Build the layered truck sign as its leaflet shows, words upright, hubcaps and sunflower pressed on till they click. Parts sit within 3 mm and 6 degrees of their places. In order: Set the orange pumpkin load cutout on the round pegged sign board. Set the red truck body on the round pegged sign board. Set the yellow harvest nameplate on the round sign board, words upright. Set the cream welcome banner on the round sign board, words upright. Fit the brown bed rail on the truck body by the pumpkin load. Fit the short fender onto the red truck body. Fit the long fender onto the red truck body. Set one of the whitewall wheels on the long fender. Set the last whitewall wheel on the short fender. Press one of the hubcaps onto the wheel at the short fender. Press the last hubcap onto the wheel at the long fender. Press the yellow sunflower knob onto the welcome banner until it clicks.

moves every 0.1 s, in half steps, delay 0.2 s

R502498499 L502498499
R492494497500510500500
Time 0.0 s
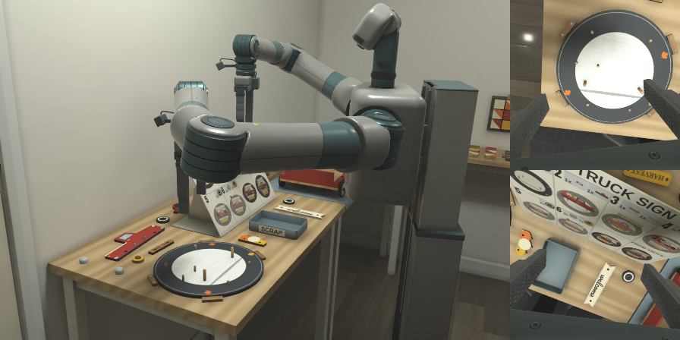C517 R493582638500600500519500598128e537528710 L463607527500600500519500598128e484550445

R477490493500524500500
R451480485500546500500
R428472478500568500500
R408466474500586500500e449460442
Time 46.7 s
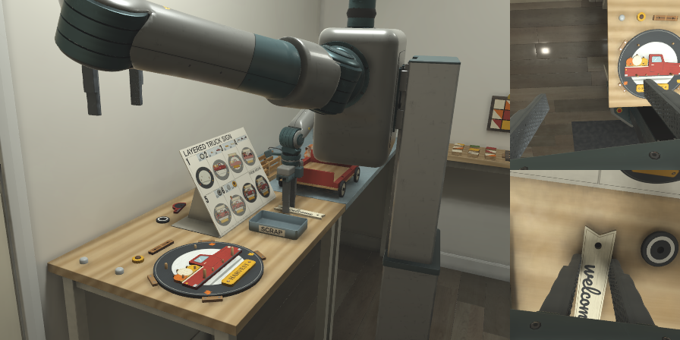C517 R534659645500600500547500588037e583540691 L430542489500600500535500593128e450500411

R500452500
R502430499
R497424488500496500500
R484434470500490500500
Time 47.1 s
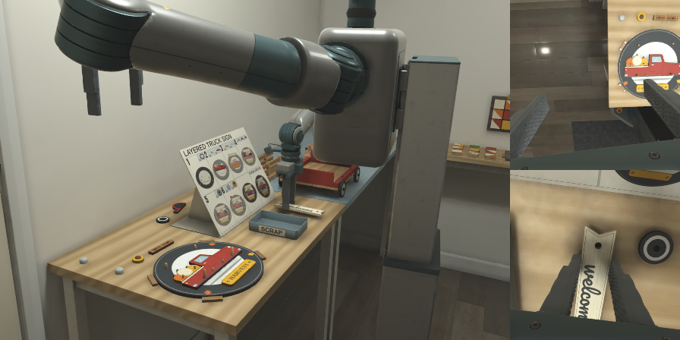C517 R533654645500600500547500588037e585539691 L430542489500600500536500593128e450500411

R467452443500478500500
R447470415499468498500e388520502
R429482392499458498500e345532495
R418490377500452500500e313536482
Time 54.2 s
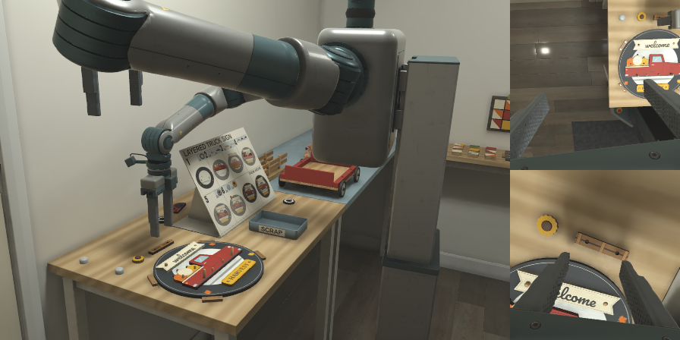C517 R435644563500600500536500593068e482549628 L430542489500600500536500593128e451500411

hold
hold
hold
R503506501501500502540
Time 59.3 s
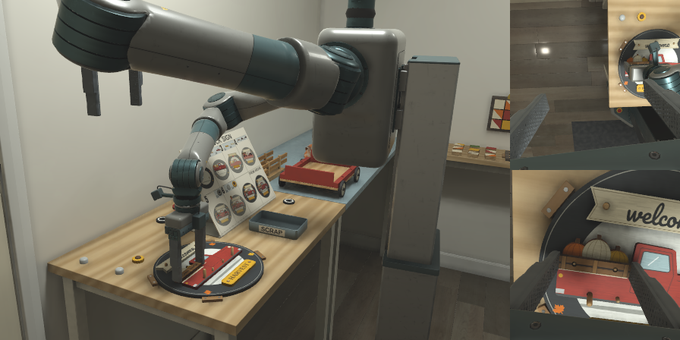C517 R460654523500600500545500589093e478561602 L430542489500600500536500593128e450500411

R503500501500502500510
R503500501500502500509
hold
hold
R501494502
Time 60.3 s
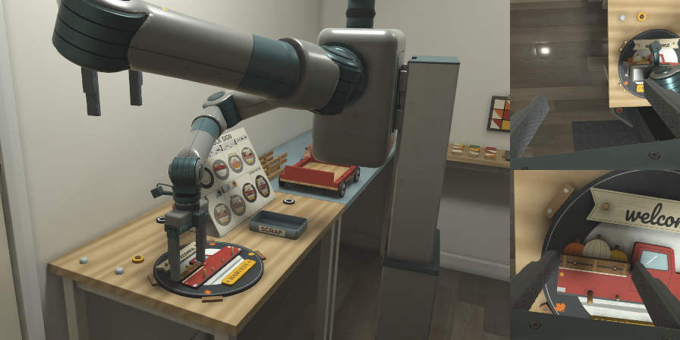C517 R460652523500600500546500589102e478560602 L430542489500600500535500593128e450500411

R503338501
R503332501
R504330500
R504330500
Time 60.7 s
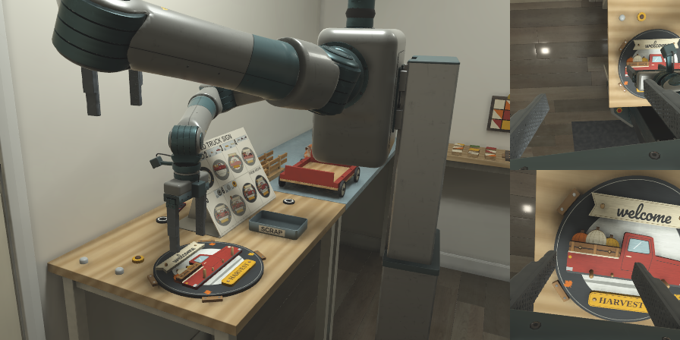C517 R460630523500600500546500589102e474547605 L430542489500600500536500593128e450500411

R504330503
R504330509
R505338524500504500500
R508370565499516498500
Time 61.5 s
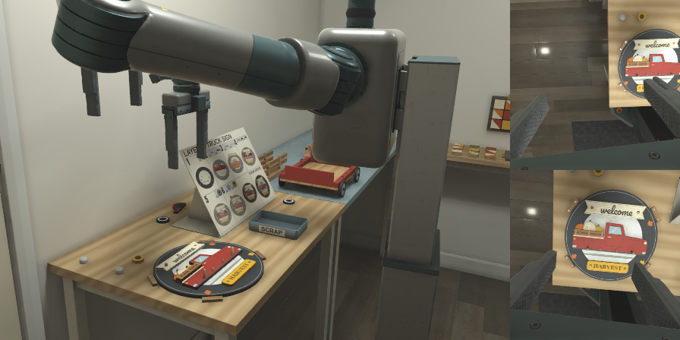C517 R460580531500600499552501586102e474516615 L430542489500600500536500593128e450500411

R515498668498542496500
R515498668498542496500e593504642
R515498669498542496500
R515498669498542496500
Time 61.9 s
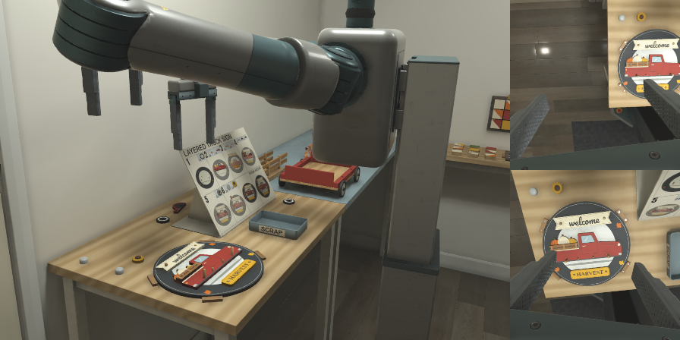C517 R461577558502600497569501572102e485516640 L430542489500600500536500593128e450500411

R517498669496542497500
R515498668496542497500
R514498666496540497500
R514498666496540497500e619506584
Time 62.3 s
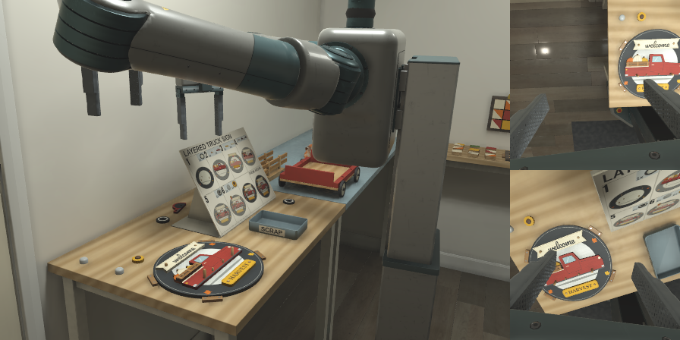C517 R463577585503600495585501553102e503517662 L430542489500600500535500593128e451500411

R515498665497542499500
R515498665497542499500
R513498664497542499500
R511498665497542499500
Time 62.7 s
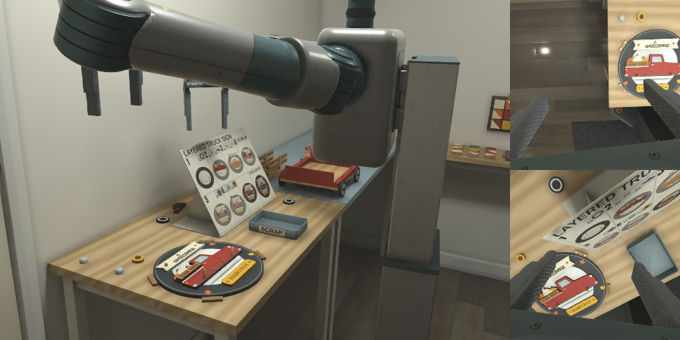C517 R464577612503600491595500532102e523519677 L430542489500600500535500593128e451500411

R511498665497542499500
R512498667497542499500e584500529
R512498667497542499500
R510498668498542501500
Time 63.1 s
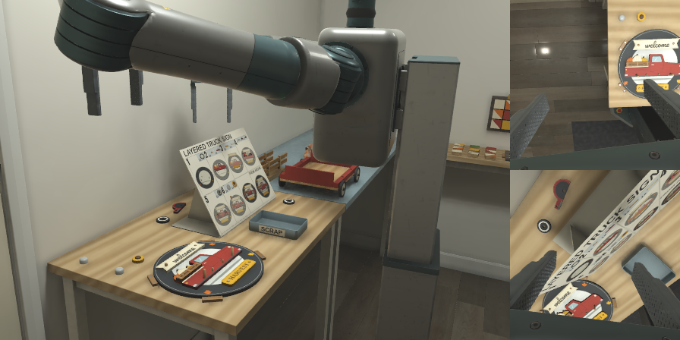C517 R466577638501599488600500509102e540520686 L430542489500600500536500593128e451500411

R510498668498542501500
R510498668498542501500
R510498668496542502500
R511498669497540504500
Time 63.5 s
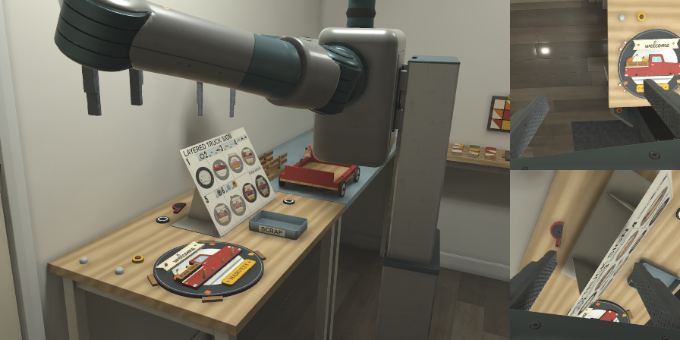C517 R467577666498599486599500485102e551521689 L430542489500600500535500593128e451500411

R509506666499540503500
R508538644499536503500
R506578616501530502500e486524498
R504620573e488538497
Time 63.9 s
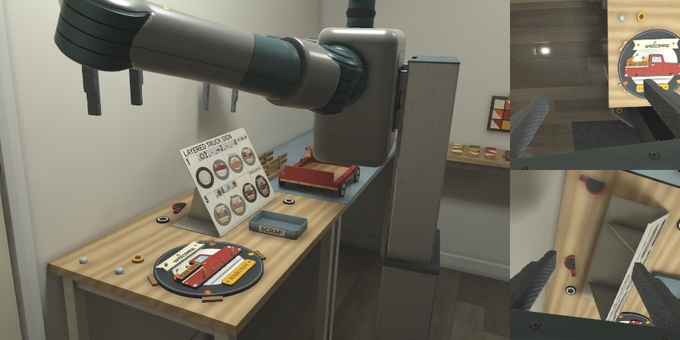C517 R468577693494599484593500463102e556521690 L430542489500600500535500593128e451500411

R502646537503510501500
R501662513
R500668500
R499668498
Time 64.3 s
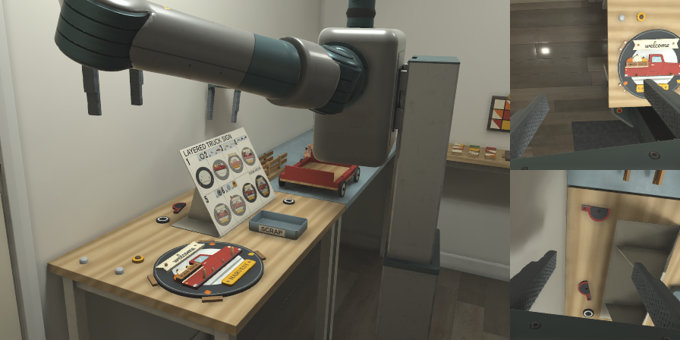C517 R468593709492598484587499451102e555527690 L430542489500600500535500593128e451500411

R501666497
R501660497
R501648497
R501622497
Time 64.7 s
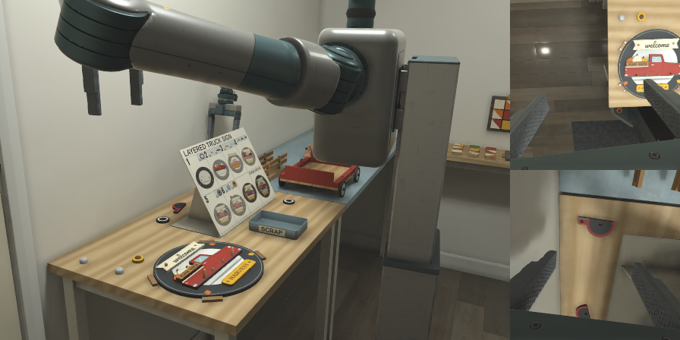C517 R468621709492598484587500451102e552538689 L430542489500600500536500593128e451500411

R503590496
R503554496
hold
hold
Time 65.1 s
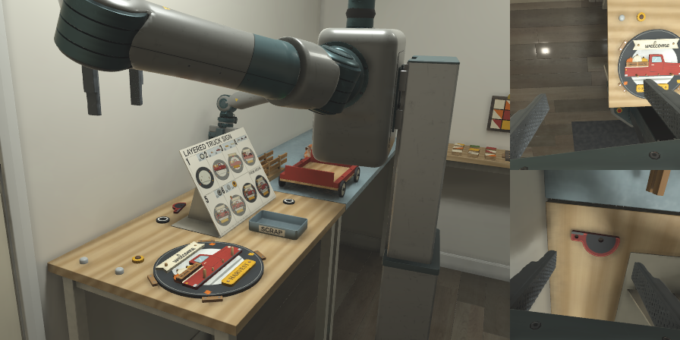C517 R468643709491598484587500451102e547548685 L430542489500600500536500593128e451500411

hold
hold
hold
hold
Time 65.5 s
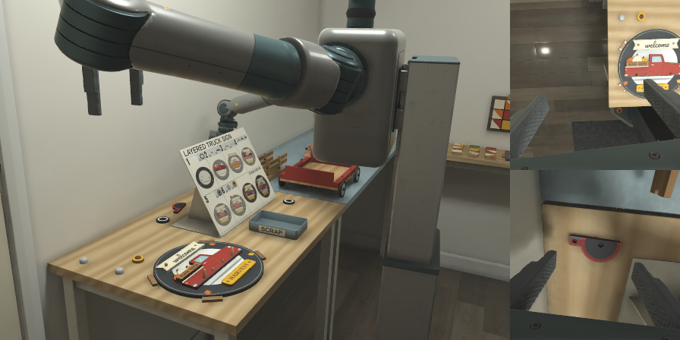C517 R468646709491598485587500451102e547550685 L430542489500600500535500593128e451500411

hold
R500496496
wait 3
R501518502500500500496
R501538506
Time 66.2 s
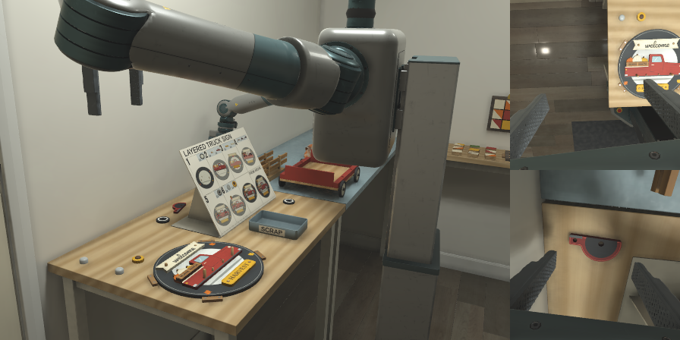C517 R468646709491598485587500451102e547550685 L430542489500600500535500593128e451500411

R503554505
R502556504
R503546501
R502536499
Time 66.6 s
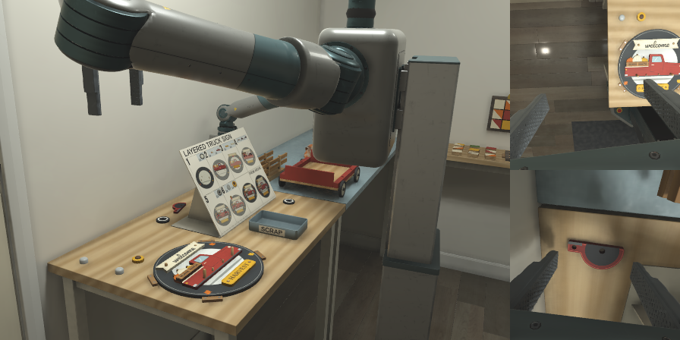C517 R468652710491598485587500451098e544553683 L430542489500600500535500593128e451500411

hold
hold
hold
hold
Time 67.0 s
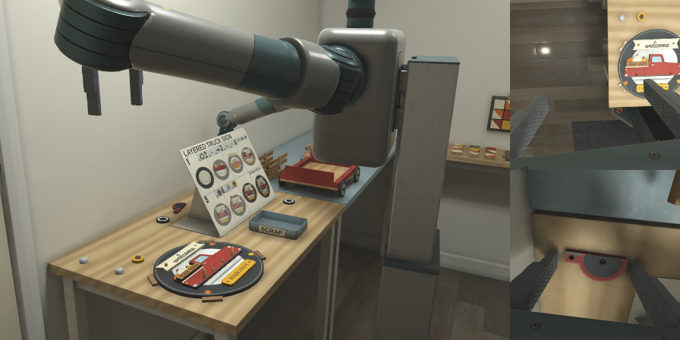C517 R468658710491598485587500451098e542557681 L430542489500600500536500593128e451500411

R501498497500500500460
R501498497500500500460
R501498497500500500460
R504498498500500500490
R504494498500500500490
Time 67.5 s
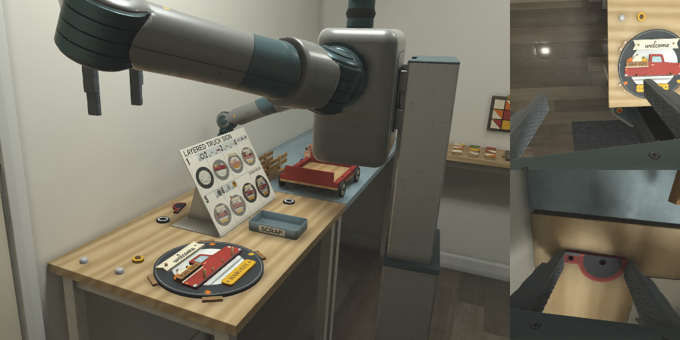C517 R468658710491598485587500451080e541557681 L430542489500600500535500593128e451500411

R504474498500500500490
R502446499
R502406499
R501374497e524432528
R502348499e531420529
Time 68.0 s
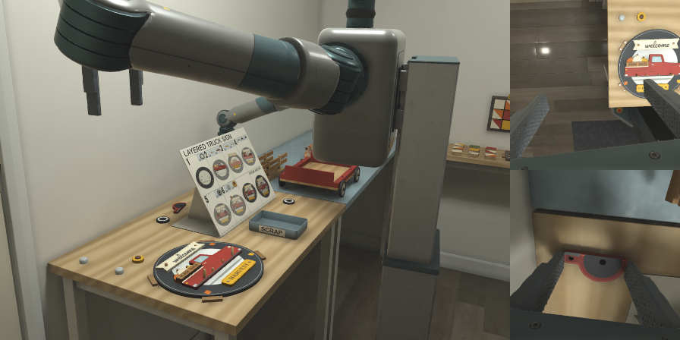C517 R468655710491598485587500451080e543555682 L430542489500600500536500593128e451500411

R501334497
R503328496
R503326496
R503326496
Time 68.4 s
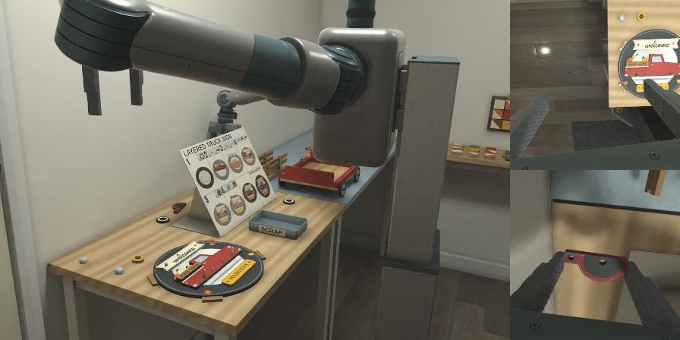C517 R468637710491599485587500451080e549543687 L430542489500600500535500593128e451500411

R503326496
R502326495
R502332486499502498500
R500360449499510498500e508444503 Le497500504
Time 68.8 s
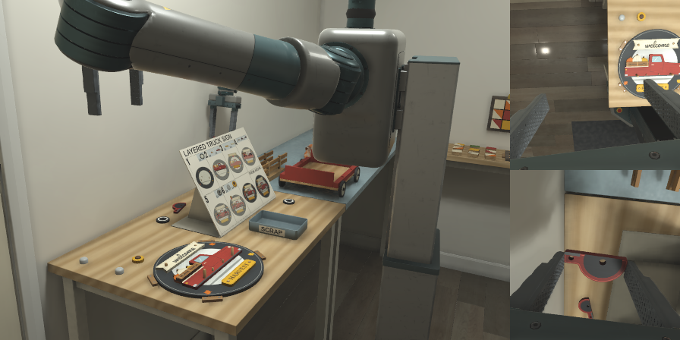C517 R468606710491598485587500451080e554532690 L430542489500600500535500593128e451500411

R501396407499520498500
R501444369500530500500
R503480346500534500500
R502504334498536501500
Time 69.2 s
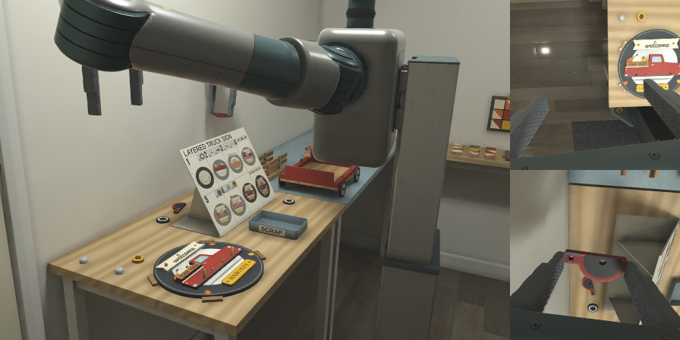C517 R468584706491598485585500448080e556522690 L430542489500600500536500593128e450500411

R502512329497538499500
R501516327496538500500e490504498
R500518326496538500500e474504497
R502518325496538500500e459502493
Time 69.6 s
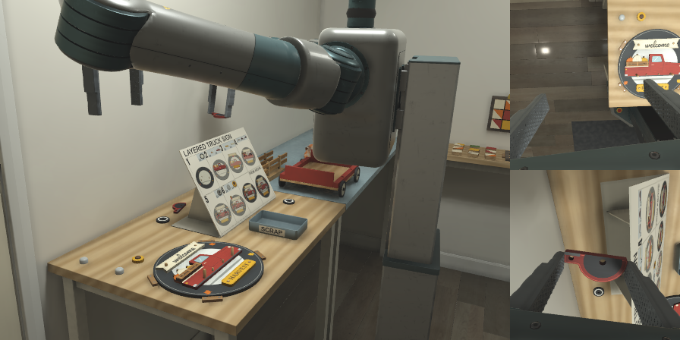C517 R468580679488599489572501431080e561522691 L430542489500600500535500593128e451500411

R503518326498540501500e445506491
R503518326498540501500e426506484
R503518328498538501500e409506476
R502518329497538499500e395504470
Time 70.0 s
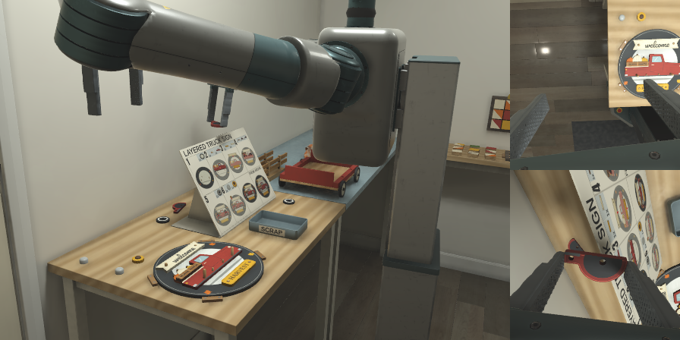C517 R468583651486599491555500417080e556522690 L430542489500600500535500593128e451500411

R502516329497538499500e383504462
R504516330497538499500e370504448
R504516330498538501500e359506436
R504516330498540501500e350506420
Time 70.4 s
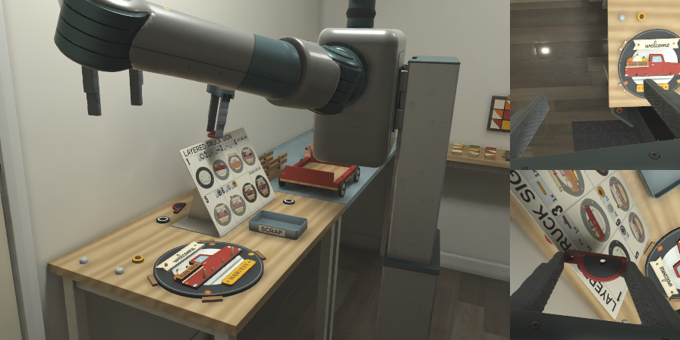C517 R468586624484599494536500407080e540523686 L430542489500600500535500593128e451500411

R504516330498540501500
R504516330498540501500
R505516332500538500500
R505516332500538500500
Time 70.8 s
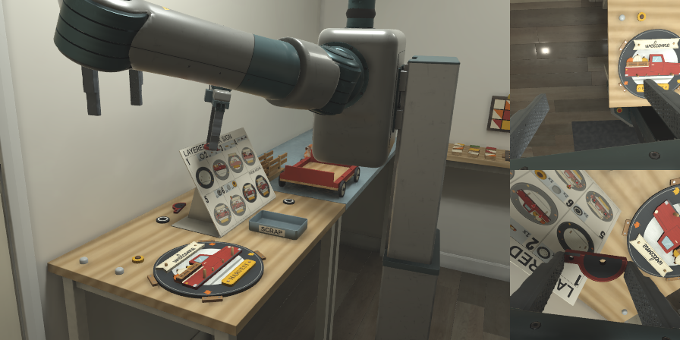C517 R468589596483599498514500401080e517523674 L430542489500600500536500593128e451500411

R503514333498538501500
R505516332498540501500e380514333
R506516334498540501500
R506516334498538501500
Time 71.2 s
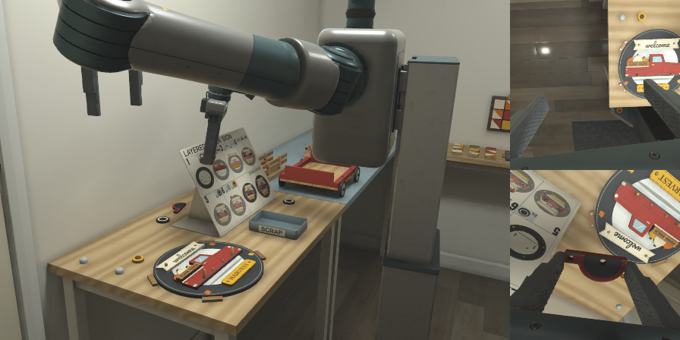C517 R469592569483599502493500400080e493526651 L430542489500600500536500593128e451500411

R507518336498538501500
R506530338498536501500
R506550352501534502500
R505590389499526503500
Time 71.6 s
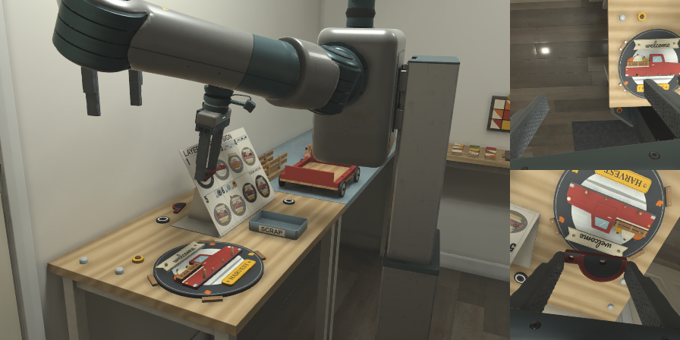C517 R469595541484599505471500404080e477529623 L430542489500600500535500593128e450500411

R506624433499516503500
R504652471
R503662492
R503662501e522596496
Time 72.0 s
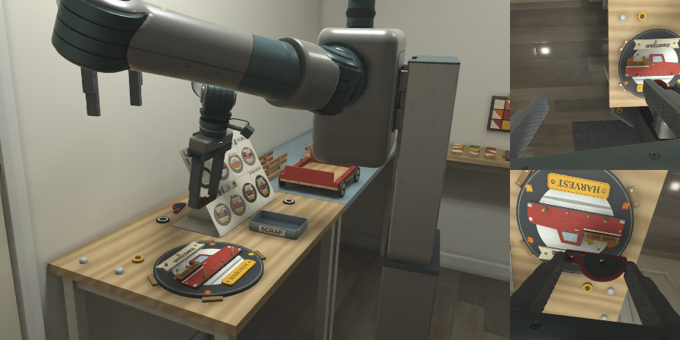C517 R470607521485599509456501410080e472538600 L430542488500600500535500593128e450500411

R504652503e523586493
R505624502
R505594502
R504556503
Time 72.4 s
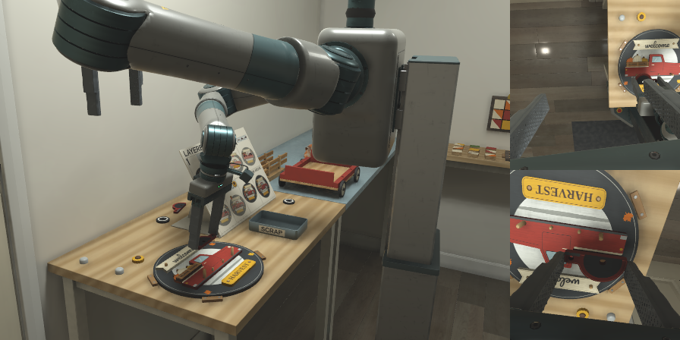C517 R470630520485599508455500411080e475554598 L430542489500600500536500593128e450500411

hold
hold
hold
hold
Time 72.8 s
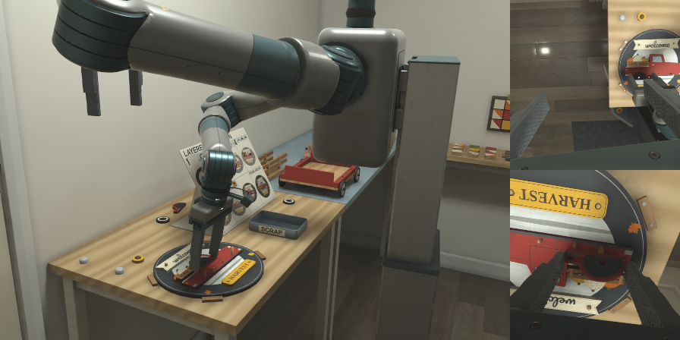C517 R470645520485598508455500411080e477561597 L430542489500600500535500593128e450500411

hold
hold
R504498503
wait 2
R504500503
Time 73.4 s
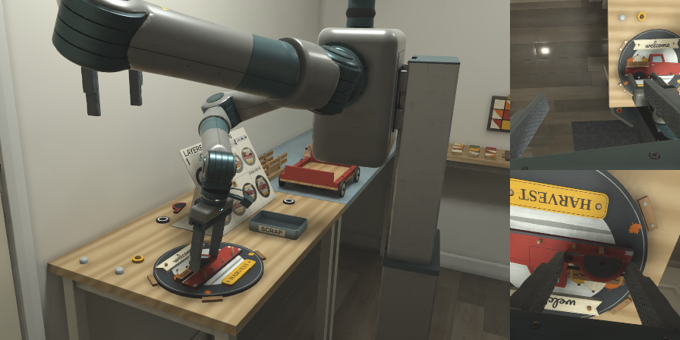C517 R470646520485598508455500411080e478561597 L430542489500600500535500593128e450500411

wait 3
R501500502
R499502503500502500500
R499508503
R501514502
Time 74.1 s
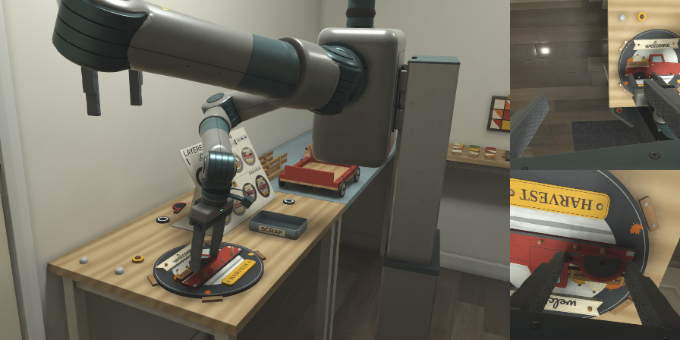C517 R470646520485598508455500411080e478561598 L430542489500600500536500593128e450500411

R503518501
R503520501
R503522501
R503522501
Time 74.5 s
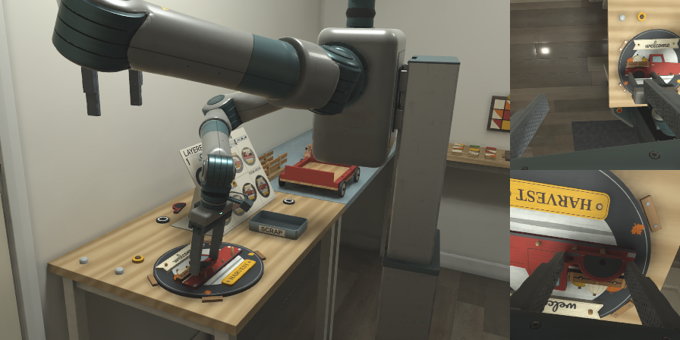C517 R470649520485599508454500411080e478563598 L430542489500600500536500593128e450500411

R503522501
R503520501
hold
hold
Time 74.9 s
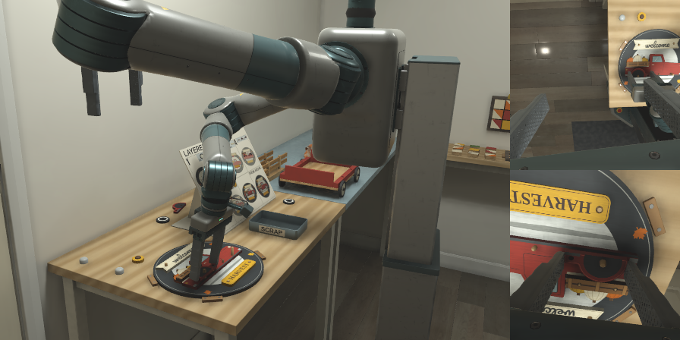C517 R470652520485599508454500411080e479565597 L430542489500600500536500593128e450500411

hold
hold
R503500501500500500510
hold
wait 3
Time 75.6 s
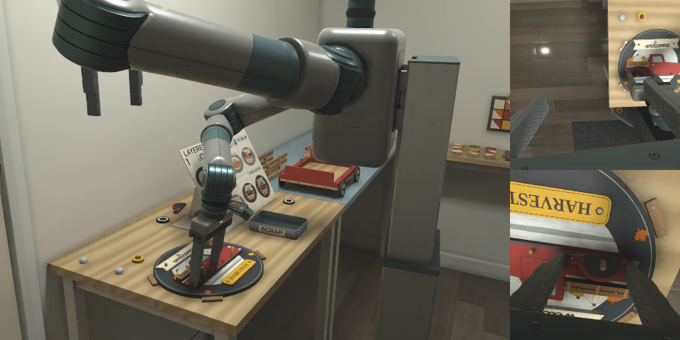C517 R470654520485599508454500411080e480566597 L430542489500600500536500593128e450500411

hold
R502494499
R502474499
R501446502
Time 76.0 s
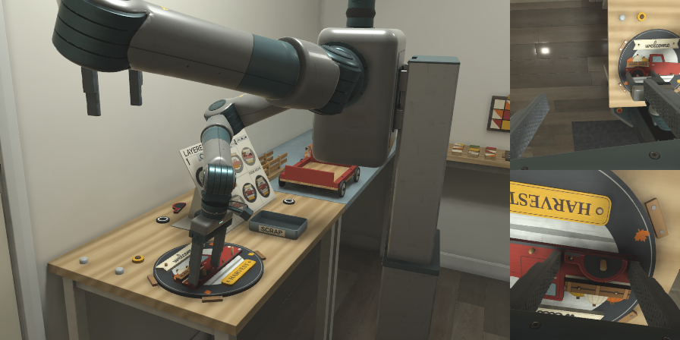C517 R470654520485599508454500411090e480566597 L430542489500600500536500593128e450500411

R501408502e479444508
R501378502e474426510
R503354501e471412509
R503342501e473406508
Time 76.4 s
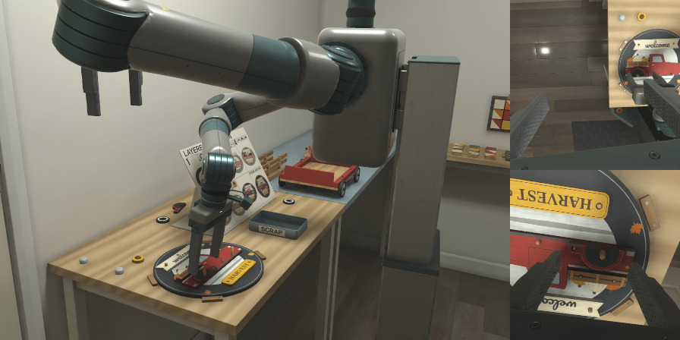C517 R470645520485599508454500411090e478562598 L430542489500600500536500593128e450500411

R504336503e477404507
R501334506500498500500e481402511
R496340524499490498500e488398530
R488354550499480494500e498408563
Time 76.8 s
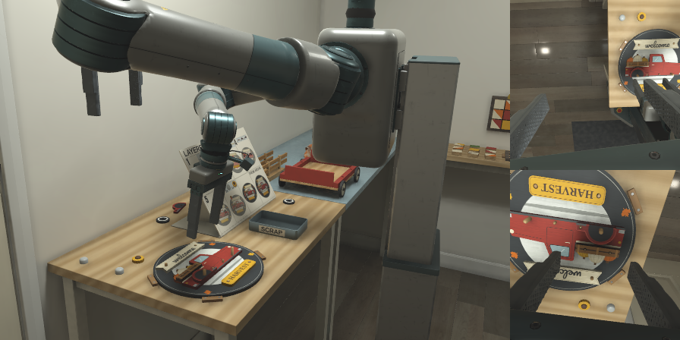C517 R470619520484598508454500411090e474547599 L430542489500600500536500593128e450500411

R479388587498464490500e515426603
R470424620496450486500
R469454645497442484500
R468468654497438484500
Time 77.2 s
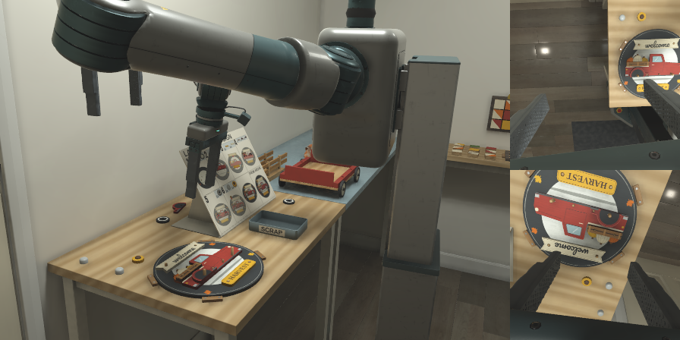C517 R467598529487599505466500406090e473532608 L430542489500600500536500593128e450500411

R469474656499436483500
R465476656500436482500
R461474657500436482500
R459474658503436483500
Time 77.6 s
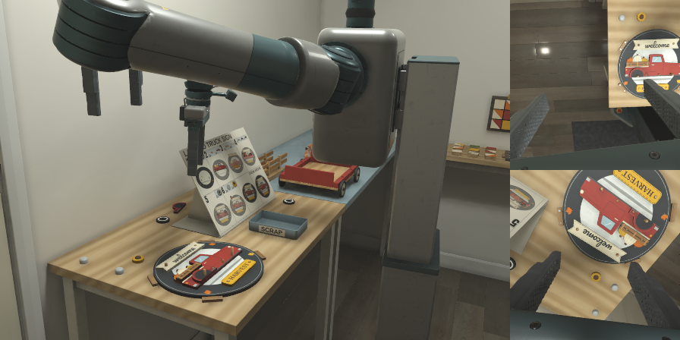C517 R461592553496600500501500400090e481528633 L430542489500600500536500593128e450500411

R462472664504434485500
R465474666506434484500
R466472668508434485500
R466472668511434486500
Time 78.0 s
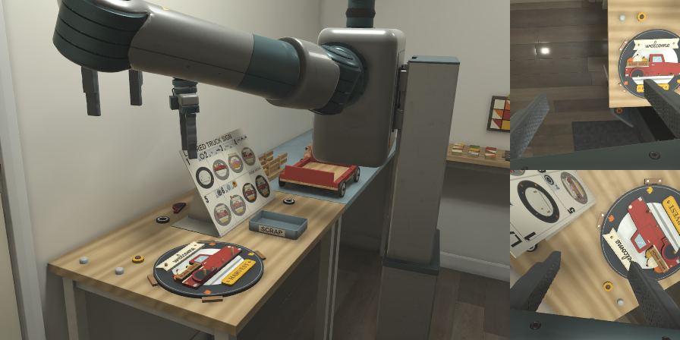C517 R454588579505600501536500407090e492525650 L430542489500600500535500593128e451500411

R463472665512434488500e534454535
R460472665512434488500e527442525
R455472663515436489500
R453472663515436491500
